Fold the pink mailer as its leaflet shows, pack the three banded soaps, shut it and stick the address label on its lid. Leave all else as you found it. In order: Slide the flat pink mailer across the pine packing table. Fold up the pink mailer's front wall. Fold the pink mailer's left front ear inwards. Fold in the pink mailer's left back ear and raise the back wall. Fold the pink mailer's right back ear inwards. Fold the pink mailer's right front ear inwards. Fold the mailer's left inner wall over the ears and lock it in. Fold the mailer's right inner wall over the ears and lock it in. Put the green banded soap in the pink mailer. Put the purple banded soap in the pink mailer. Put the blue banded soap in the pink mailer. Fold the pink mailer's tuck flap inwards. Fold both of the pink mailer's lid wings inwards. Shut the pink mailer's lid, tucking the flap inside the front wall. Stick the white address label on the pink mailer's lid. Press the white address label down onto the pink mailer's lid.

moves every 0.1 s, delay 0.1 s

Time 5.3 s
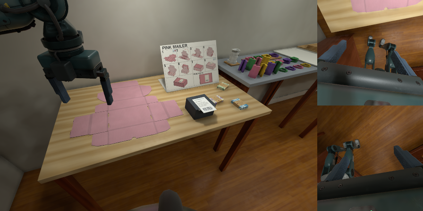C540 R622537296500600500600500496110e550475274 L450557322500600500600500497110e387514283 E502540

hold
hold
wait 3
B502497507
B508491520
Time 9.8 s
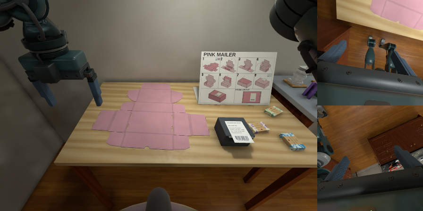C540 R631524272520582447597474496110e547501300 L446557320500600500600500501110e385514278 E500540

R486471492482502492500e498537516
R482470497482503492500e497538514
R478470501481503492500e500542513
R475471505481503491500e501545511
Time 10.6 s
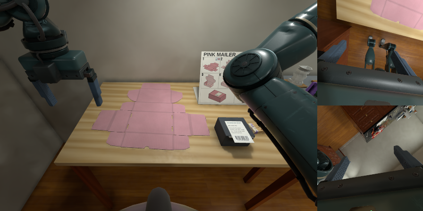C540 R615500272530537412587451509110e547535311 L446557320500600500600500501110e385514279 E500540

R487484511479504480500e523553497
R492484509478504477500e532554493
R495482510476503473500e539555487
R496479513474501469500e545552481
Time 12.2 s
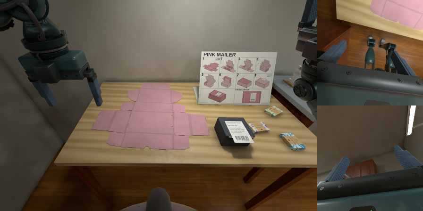C540 R579495324460408502489507599110e616583260 L446557320500600500600500501110e385514278 E500540

R492511508495512472500
R492510504499513470500
R487515501505515466500
R476529497517516458500e516450483
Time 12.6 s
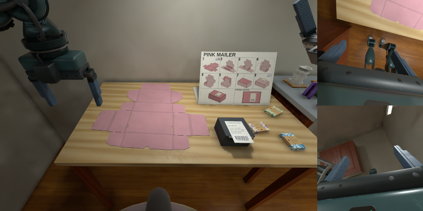C540 R575501328429432519510516598110e630565249 L446557320500600500600500501110e385514279 E500540

R466546492530514455500e509463492
R463555487540508459500e503483500
R463557484544500465500e499500508
R464554482545494470500e497505513
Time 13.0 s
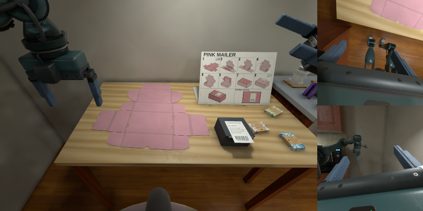C540 R563517326405476519526467591110e634550245 L446557320500600500600500501110e385514279 E500540

R466551482544489474500e495508518
R468549481544486477500e494508519
R472548482543483479500e494506519
R475547483543480480500e494503520
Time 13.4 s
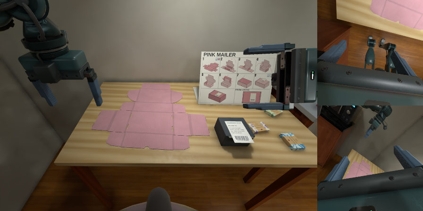C540 R549539318400510501492415552110e632553252 L446557320500600500600500501110e385514279 E500540

R480545485542478482500e493502521
R484542487540476483500e494501519
R488540489538475484500e492499521
R491537492536474485500e493498519
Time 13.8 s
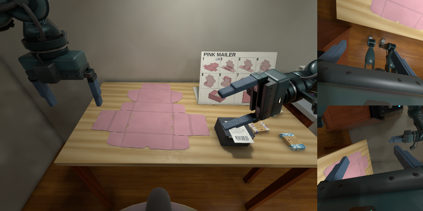C540 R540558312410541486460409489110e629554260 L446557320500600500600500501110e385514278 E500540

R495535494534473485500e493497518
R498532496533472486500e492495518
R501529499531471486500e493493517
R503525501528471486500e493492517
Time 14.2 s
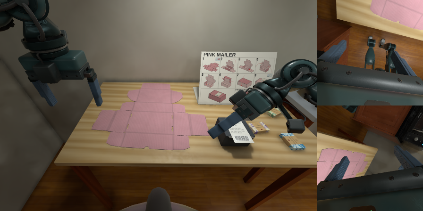C540 R537573310429568481459439432110e626553268 L446557320500600500600500501110e385514279 E500540

R505522503525472487500e492492516
R507519505523473487500e493491514
R508517507522473487500e492490514
R508514508520474487500e494490512
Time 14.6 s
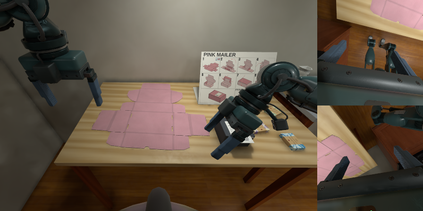C540 R539583311452587486485476404110e623550274 L446557320500600500600500501110e385514279 E500540

R508511508517476488500e495491510
R508508509515478488500e493491511
R509506509514479488500e494492509
R508504509513480488500e495492508
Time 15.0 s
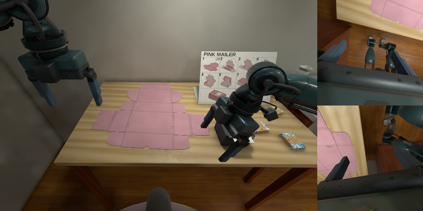C540 R542588314472596496518502402110e621546279 L446557320500600500600500501110e385514279 E500540

R508504509511482489500e494492508
R507502509509484490500e495493507
R506501508508486491500e497494505
R505500506507487492500e496492505
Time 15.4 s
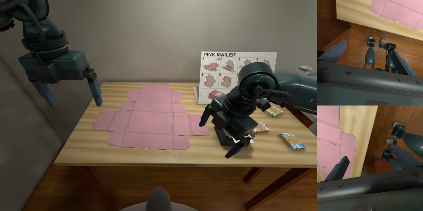C540 R546589318490599508547512413110e618542283 L446557320500600499600500501110e385514278 E500540

R505500506506489493500e496493504
R504499505504491494500e498495503
R503499504503494495500
R502500503503495496500
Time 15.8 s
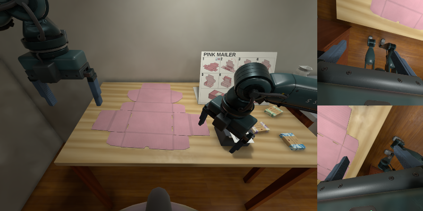C540 R547589320497599515560514421110e617540284 L446557320500600500600500501110e385514279 E500540

R502500502
R501499501
R500499500500500500500
hold
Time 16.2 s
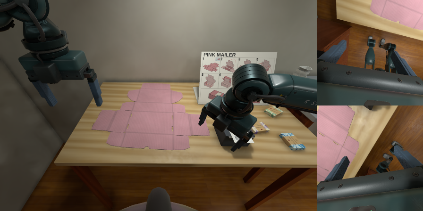C540 R548589321500599517564513424110e617540284 L446557320500600500600500501110e385514279 E500540

R500500500
hold
R500503507501498499460 L500505506502500500460
R498508518502494498460 L500513517505500500460
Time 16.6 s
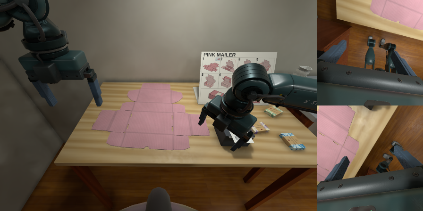C540 R548589322500598518565513425106e616540285 L446558321500600501600500501106e385514279 E500540

R497513531504490496460 L499524531508501500460
R496518542506486495460 L499533543511501499460
R495521550507484494460 L499538549513502499460
R494522554508483493460e480505518 L498539551514502499460e505514511
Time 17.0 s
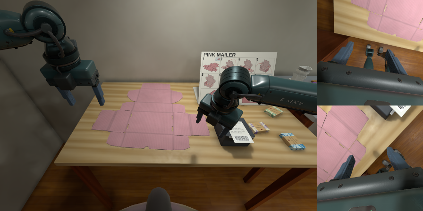C540 R547595336503597524576513437074e613542289 L446568334501599512600499500075e386518281 E500540

R494522555508482493460 L499539552514502499460
R495522555508482493460 L499539552514501499460
R495522554508482494460 L499540552514501500460
R495522555508482494460 L499540552515501500460
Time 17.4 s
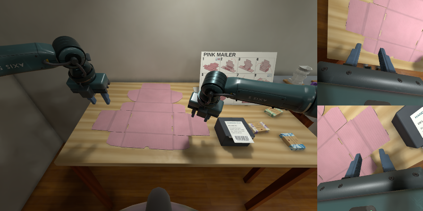C540 R545604358506594535591510459038e604545296 L445585355502595531600499498039e389525287 E500540

R495522555508482493466 L499540553515502499466
R494522554508483493500 L499540553515502499500
R495519547507485494500 L498540552515501499500
R496515538506487496500 L499539551514501499500
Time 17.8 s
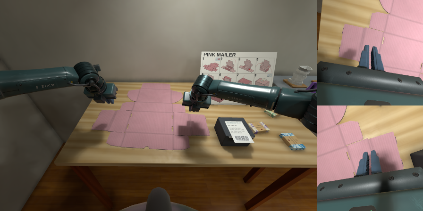C540 R543613381505589545599503483002e593549303 L444601377503587549600500495003e395534294 E500540

R497509525504491498500 L499535546513501499500
R498504512502496499500 L500528537511501499500
L500518524508501500500
R500499500 L500508512
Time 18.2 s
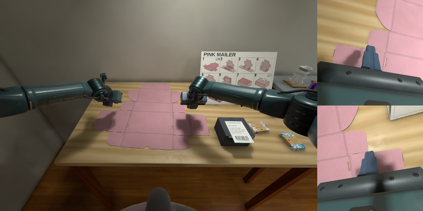C540 R543617389503587549600500494000e586552305 L444615394504578563600500493000e403545300 E500540

hold
hold
hold
R502512509 L495514507500500499500
R504524518500501500500 L490527513
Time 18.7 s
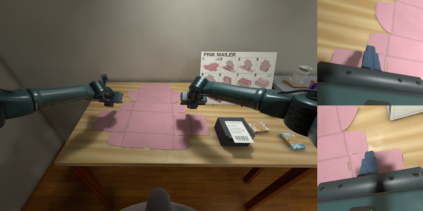C540 R543616389503587550600500494000e586552305 L444616396504576564600501493000e405548301 E500540

R503528518 L490532514
R502522512 L493525510
R501516506 L497518505
R500513502501500501500 L499513501
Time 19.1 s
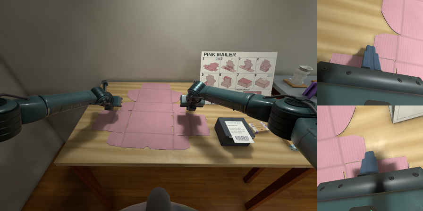C540 R544626395504587549600500493000e578558306 L440627401505577564600500493000e411554302 E500540

R500510500 L500510500
R500508499 L500508499
R500504497 L501505497
R499504493499500500500 L500504492498499500500
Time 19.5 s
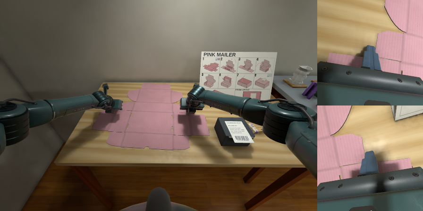C540 R545630396503586550600500493000e577560307 L440631401505576564600500493000e412557303 E500540

R499504481497500500500 L499504480496499500500e485492494
R499504469495499500500 L499504467494499500500e477489491
R499504461494499500500 L497505457493499500500e471489486
R499504459494499500500 L497505455493499500500e472490485
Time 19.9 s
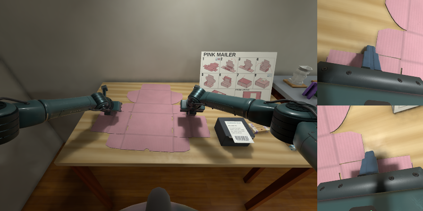C540 R544630390503587549600501493000e582559305 L439631395504578562600500494000e407555301 E500540

R499504455493498500500 L496505451492498501500
R499504452492498500500 L496505446491498501500
R499504452492498500500 L496505445490498501500
R498504453492498500500 L495505447490498500500
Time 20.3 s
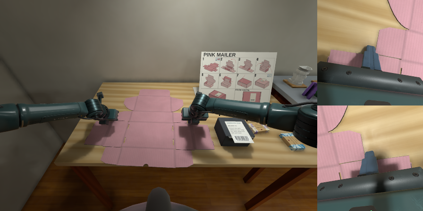C540 R543631374501590543600501496000e593557301 L438632376502584555600500496000e396551294 E500540

R496504456492498500500 L494505451491499500500
R495504459493499500500 L493505455491499500500
R495504467494499500500 L493505462492499501500
R496503475495499500500 L494505473494499501500
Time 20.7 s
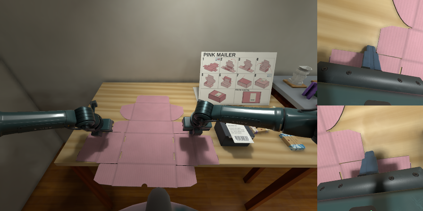C540 R542631357500593536600501498000e599556298 L437632357502589546600499498000e387548287 E500540

R497502484 L495504483
R499500491 L496502490497499500500
R501495497498500499500 L496497496
R502490502 L497491500
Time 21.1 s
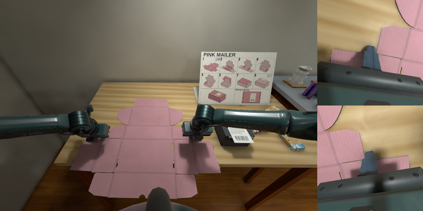C540 R540631350500595532600501499000e601556297 L435632350501591542600499499000e384548284 E500540

R502491503 L498491502e498503497
R501496502 L500496501e497513494
L500500500e497520492
Le497523490
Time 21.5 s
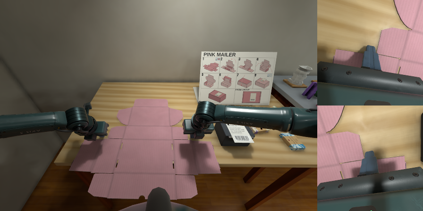C540 R541628351501595531600500499000e601555297 L434629350501591541600499500000e383549282 E500540

R500500500 Le498524490
Le499523490
Le501522491
Le502522491
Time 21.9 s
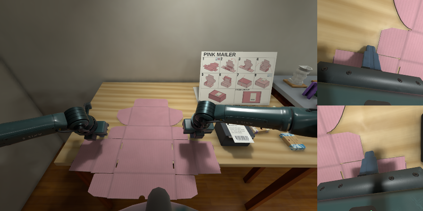C540 R541628351501595531600500499000e601555297 L434629350501591541600499499000e382558278 E500540

Le503523491
Le504523491
Le505523491
L500500500e506524491
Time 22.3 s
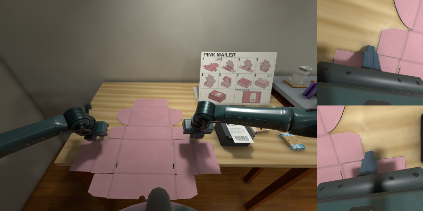C540 R541628351501595531600500499000e601555297 L434629350501591541600500499000e383568274 E500540

Le508524491
Le510525491
L500500501e511525491
Le513526491
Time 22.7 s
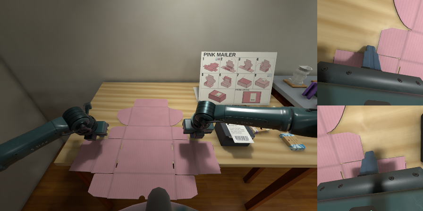C540 R541628351501595531600500499000e601555297 L435629350501591541600499499000e386578270 E500540

R498498499499500500540 L499498498499498498500e513524490
R490489494495500500540 L499488485494492490500e504512488
R480481489491500500540 L501477470488485481500e492500485
R468480483489500500540 L505475456486480474500e483495476
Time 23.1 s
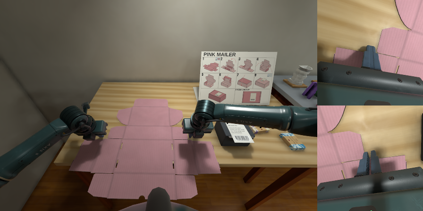C540 R539626350500596528600500499011e600554297 L434627348504593537600494504000e390587265 E500540

R459485480488500500540 L511481447486477472500e480497463
R454493479489500500540 L516491442488477473500e481497452
R454499480491500500540 L520499441491478474500
R457504481492500500540 L520503444493480477500e481487443
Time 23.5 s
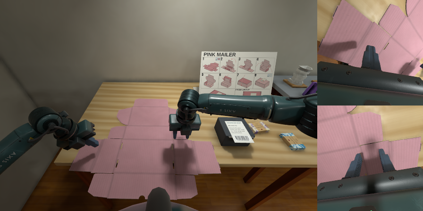C540 R523620343500599512600500499047e589552304 L438619327530592526585462537000e383585251 E500540

R460504483493500500540 L519503450493482480500e485484447
R465506486495500500535 L518504453494484481500e493486448
R473511491497500500500 L517504454494484481500e504495441
R480517495498500500500 L517505453494484482500e516503434
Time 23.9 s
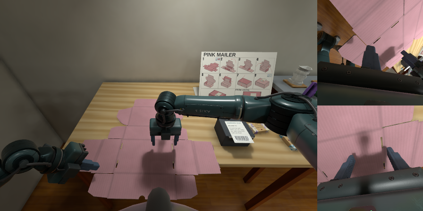C540 R506622336500600502600500499083e575555308 L447621306549582529557444561000e377580228 E500540

R487515497 L520511455494483482500e527507431
R494508498 L527523459493483481500e536510436
L531533467493485482500
L531538479494489486500
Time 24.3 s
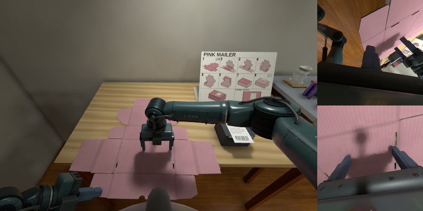C540 R500627334500600500600500499100e568558309 L457627286564568537519439577000e392584196 E500540

L524531490496493491500
L513515497
L503504499
hold
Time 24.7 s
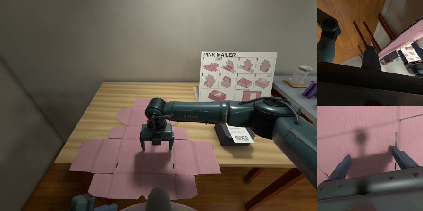C540 R500628334500600500600500499100e568558308 L466637282567562540506441581000e398588193 E500540

L499500500500500500500
hold
L500500500
L500501500
R500501500e498496500 Le502497500
Re497493500 Le502493501
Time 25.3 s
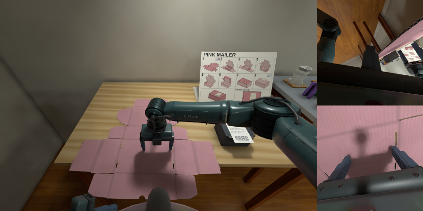C540 R500627334500600500600500499100e569558308 L465637282567562540506441581000e398588193 E500540

Re496492499 Le502489502
R500501500e496492498 Le502488502
R499500500e496492498 Le503487502
Re497493498 L500500500e502489502
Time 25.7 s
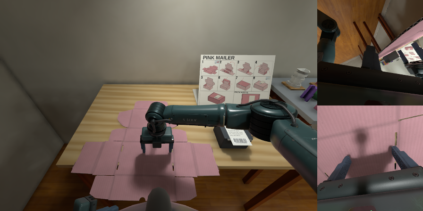C540 R500634334500600500600500499100e567560308 L465643282567562540506441581000e399588194 E500540

R500499500e498495499 Le502492502
Re498497500
hold
R500500500
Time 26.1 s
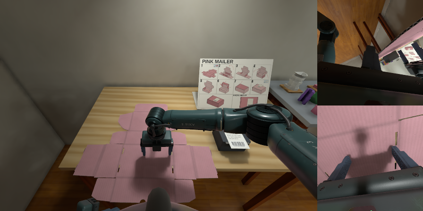C540 R500637334500600500600500499100e567563308 L465647282567562540506441581000e400590194 E500540

L500499500
hold
hold
Le488495508
Le475489517
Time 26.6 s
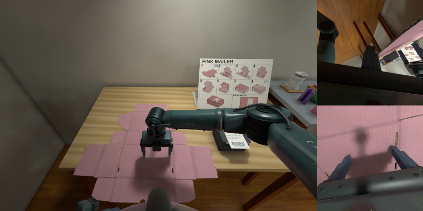C540 R500637334500600500600500499100e567562308 L465647282567562540506441581000e400590194 E500540

Le469486524
Le471485525
L501499500e474485526
Le478486525
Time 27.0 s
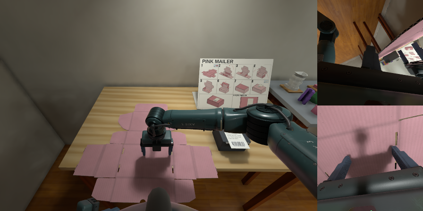C540 R500637334500600501600500499100e567562308 L465647282567562540506441581000e389585202 E500540

Le482489522
hold
hold
hold
